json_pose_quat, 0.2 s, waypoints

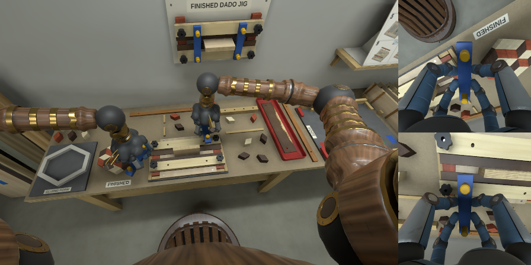R 579 -98 103, 1 0 -100, 66 75 1, 39, tips 0 -30 177, 30 2 177, 3 29 177, -28 -2 177. L 454 221 102, -1 0 -100, -28 96 1, 38, tips 0 31 177, 27 -4 177, 4 -27 176, -27 3 176. Base. Camera 109 -8 785, 55 -7 -83, -13 -99 0
{"right": {"position": [0.579, -0.098, 0.103], "rotation": [0.005, 0.352, 0.936, 0.002], "gripper": 0.039, "thumb": [0.000, -0.030, 0.177], "index": [0.030, 0.002, 0.177], "middle": [0.003, 0.029, 0.177], "ring": [-0.028, -0.002, 0.177]}, "left": {"position": [0.454, 0.221, 0.102], "rotation": [0.003, 0.144, -0.990, -0.002], "gripper": 0.038, "thumb": [0.000, 0.031, 0.177], "index": [0.027, -0.004, 0.177], "middle": [0.004, -0.027, 0.176], "ring": [-0.027, 0.003, 0.176]}, "base": [0.000, 0.000, 0.000]}

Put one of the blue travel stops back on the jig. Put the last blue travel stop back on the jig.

{"right": {"position": [0.533, -0.123, 0.101], "rotation": [0.000, 0.372, 0.928, 0.001], "gripper": 0.025, "thumb": [0.000, -0.019, 0.172], "index": [0.015, -0.009, 0.170], "middle": [-0.006, 0.015, 0.170], "ring": [-0.013, 0.007, 0.170]}, "left": {"position": [0.478, 0.185, 0.101], "rotation": [0.000, 0.276, -0.961, -0.001], "gripper": 0.022, "thumb": [0.000, 0.020, 0.172], "index": [0.014, 0.010, 0.169], "middle": [-0.009, -0.015, 0.170], "ring": [-0.014, -0.010, 0.169]}}
